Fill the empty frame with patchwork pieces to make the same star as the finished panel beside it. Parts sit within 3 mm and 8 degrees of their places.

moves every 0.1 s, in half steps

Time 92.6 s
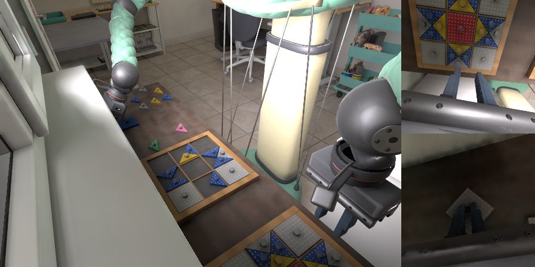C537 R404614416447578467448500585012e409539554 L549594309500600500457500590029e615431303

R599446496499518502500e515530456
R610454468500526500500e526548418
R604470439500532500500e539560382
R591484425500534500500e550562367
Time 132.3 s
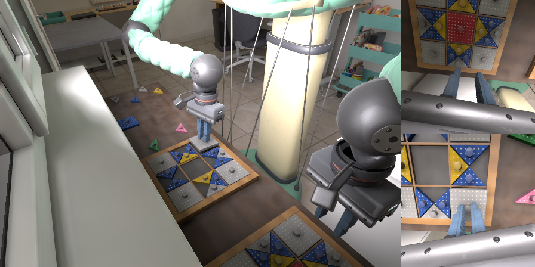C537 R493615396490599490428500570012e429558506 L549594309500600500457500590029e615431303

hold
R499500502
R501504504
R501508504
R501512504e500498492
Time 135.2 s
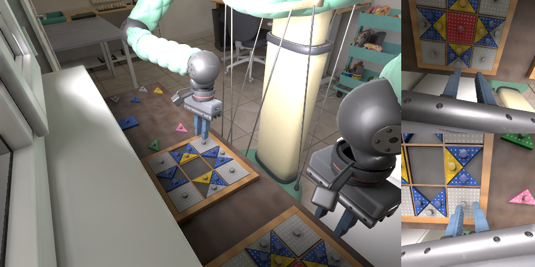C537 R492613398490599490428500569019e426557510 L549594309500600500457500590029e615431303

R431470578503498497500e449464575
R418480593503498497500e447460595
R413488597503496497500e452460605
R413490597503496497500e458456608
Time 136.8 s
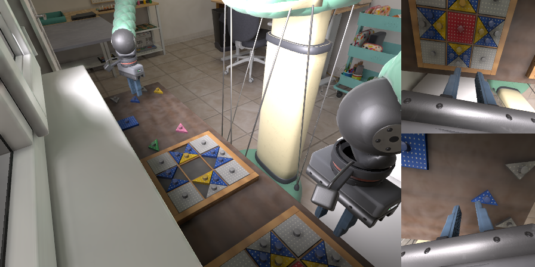C537 R420613477500600499422500562028e411517597 L549594309500600500457500590029e615431303

R463518541
R483512522
R496504507
R501500502
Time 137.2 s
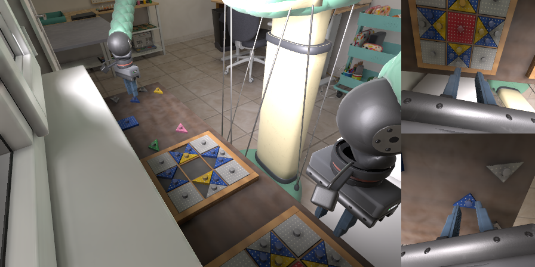C537 R415616483500600500421500562028e413515601 L549594309500600500457500590029e615431303

hold
hold
hold
R499506502
R499516504
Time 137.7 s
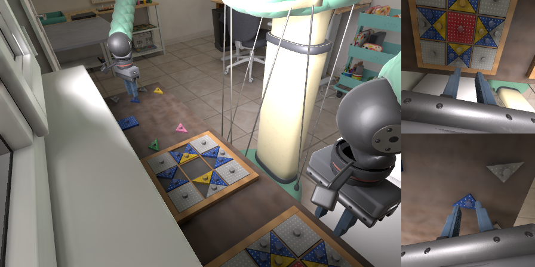C537 R415617483500600500422500562028e413515601 L549594309500600500457500590029e615431303

R499522504
R499520502
R501514502
R501508502
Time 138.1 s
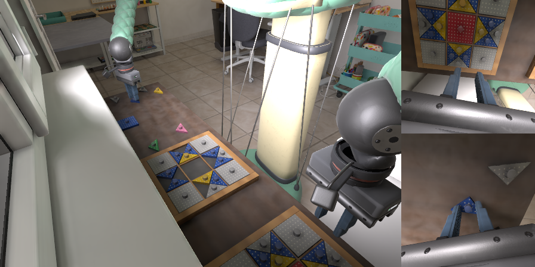C537 R415621483500600500421500562028e413517600 L549594309500600500457500590029e615431303

hold
hold
R501498502500500500472
hold
hold
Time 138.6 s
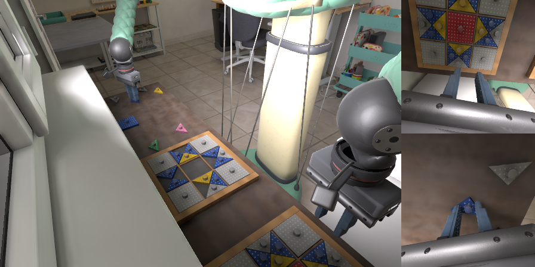C537 R415622483500600500421500562027e413518600 L549594309500600500457500590029e615431303

hold
hold
hold
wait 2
R501484502
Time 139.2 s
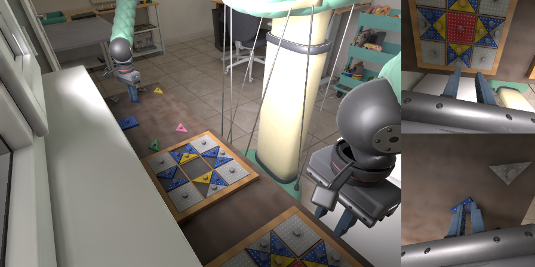C537 R415621483500600500421500562012e413518600 L549594309500600500457500590029e615431303

R502470501
R507452490500492500500
R519444472500480500500
R535444446500460500500e466490446
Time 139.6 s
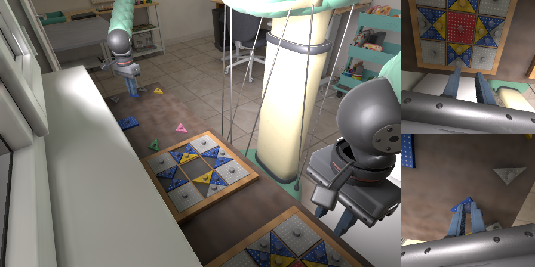C537 R418612479500600500416500554012e412515599 L549594309500600500457500590029e615431303

R550454421500442500500e458498417
R560468403500432500500e456510393
R564482396500428500500e461518378
R567488395500424500500e464516368
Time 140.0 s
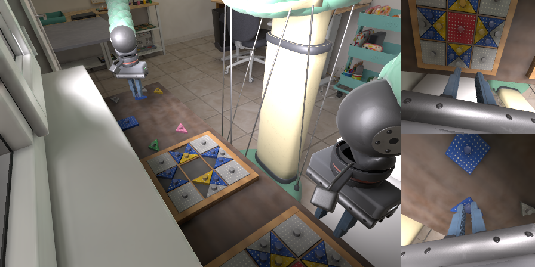C537 R428606461500600500401500514012e403516580 L549594309500600500457500590029e615431303

R569488393500422500500e467510359
R569488393500422500500e472504354
R569490393500422500500e479502352
R567492393500424500500e487500352
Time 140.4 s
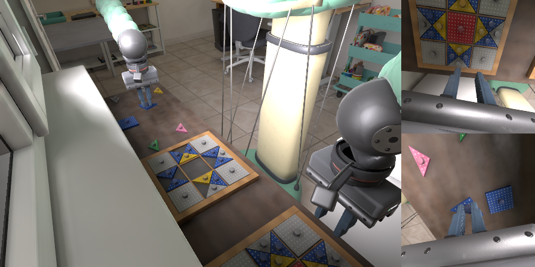C537 R444605435499600501413500451012e397517550 L549594309500600500457500590029e615431303

R567494395498424499500e495496353
R567494393498422499500e502490351
R569496393500422500500e509488348
R567498395500424500500e518488353
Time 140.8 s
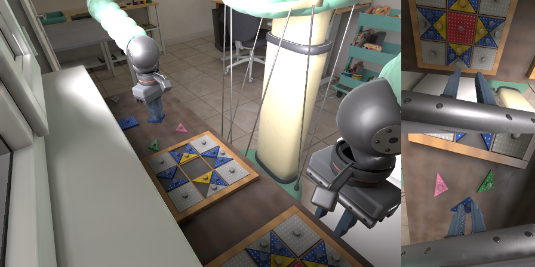C537 R458604412500600501452500412012e396515520 L549594309500600500457500590029e615431303

R570500391498422499500e527486352
R568500391498422499500
R567502393498424499500
R567502393500422500500
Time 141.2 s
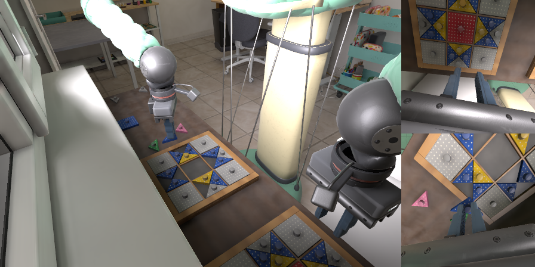C537 R471605388500600500506500400012e402512491 L549594309500600500457500590029e615431303

R569506393500422500500
R569510393498422499500
R566514396498424499500
R560518401498428501500e578498392
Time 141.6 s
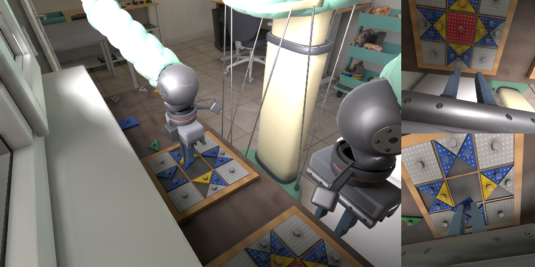C537 R485609365500600501559501419012e415510465 L549594309500600500457500590029e615431303

R555520412498436499500e576500404
R542518435498452499500
R526514462498470499500
R511508484498486499500
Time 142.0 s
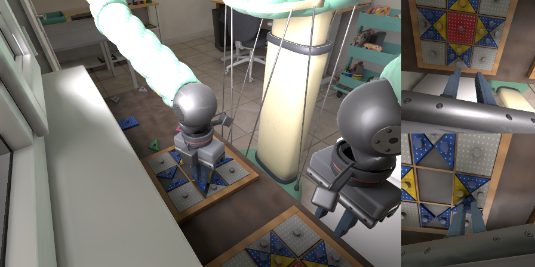C537 R493613352500600500581500441012e427510451 L549594309500600500457500590029e614431303

hold
R501500504
hold
hold
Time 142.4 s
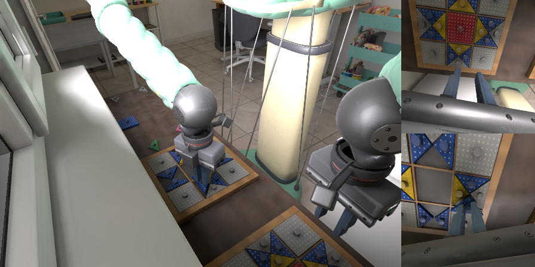C537 R493613352500600500581500441012e427511450 L549594309500600500457500590029e615431303

hold
R502506501
R501516502499500502500
R501520502
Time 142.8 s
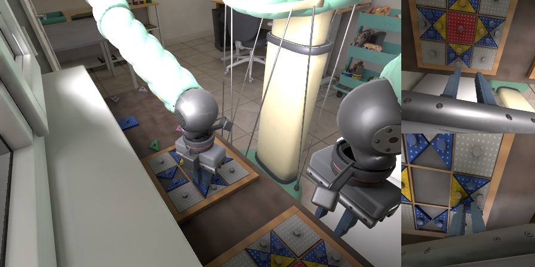C537 R493616352500600500581500441012e428512450 L549594309500600500457500590029e615431303

R499516502
R499512502
R499510502
hold
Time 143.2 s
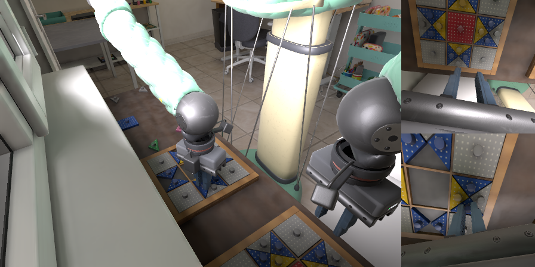C537 R493618352500600499581500442012e429513450 L549594309500600500457500590029e615431303

hold
R499498502
R499490502
R500482500
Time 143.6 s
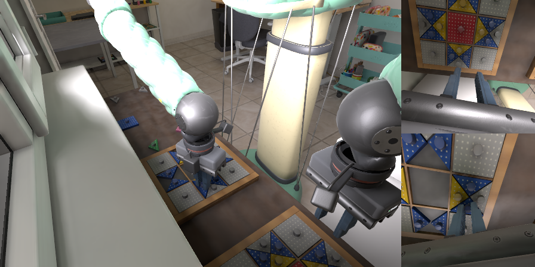C537 R493617352500600500581500441012e429513450 L549594308500600500457500590029e615431303

R501478502
hold
hold
hold
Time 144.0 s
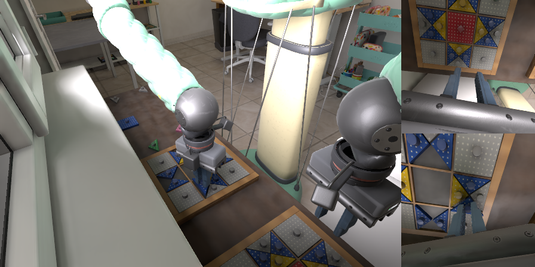C537 R493615352499600500581500441012e428512450 L549594309500600500457500590029e615430303

hold
R499500502
R499504504
R501506504
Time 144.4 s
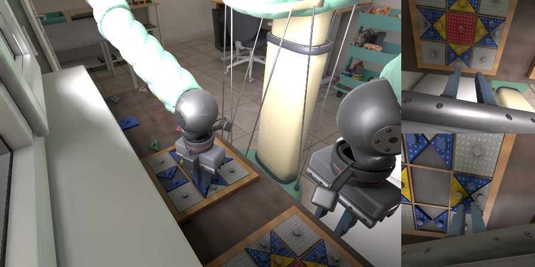C537 R493616352500600500581500441012e428512450 L549594309500600500457500590029e615431303

R501508504
R503504505
R503502505
R503504505
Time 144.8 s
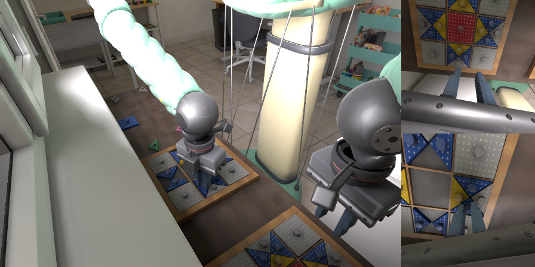C537 R493617353499600500581500441012e429513450 L549594309500600500457500590029e615431303

R501508502
hold
R500502500
hold
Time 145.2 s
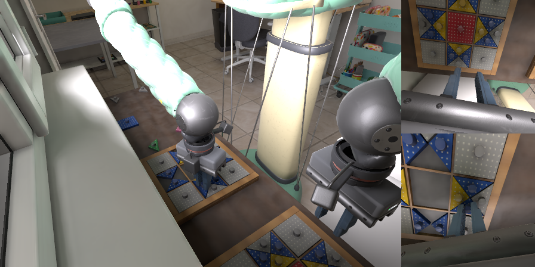C537 R493618353500600500581500441012e429514450 L549594309500600500457500590029e615431303

hold
R500494500
R500484500
R501480502
R501480502e504492493
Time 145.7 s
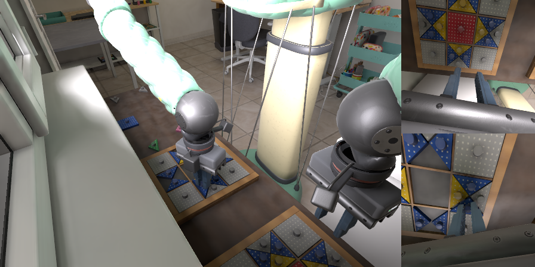C537 R493617352499600500581500441012e428513450 L549594308500600500457500590029e615431303

R501486504e507494492
hold
hold
hold
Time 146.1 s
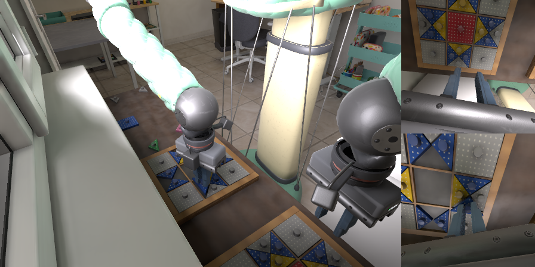C537 R493615352499600500581500441012e428511450 L549594309500600500457500590029e615431303

R500500500
R500504500
R501510502
R501512504
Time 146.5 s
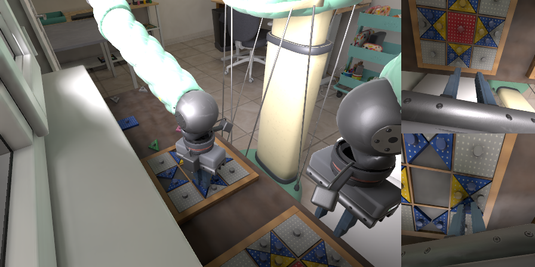C537 R493617352500600500581500441012e428512450 L549594309500600500457500590029e615431303

R503510505
R503504505
R503502505
R501502504
R499502502
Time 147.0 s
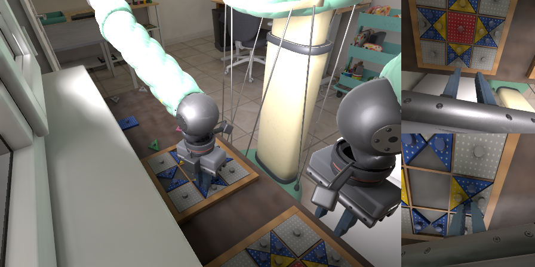C537 R493618352500600500581500441012e429513450 L549594309500600500457500590029e615431303

hold
hold
R499494502
R499486502
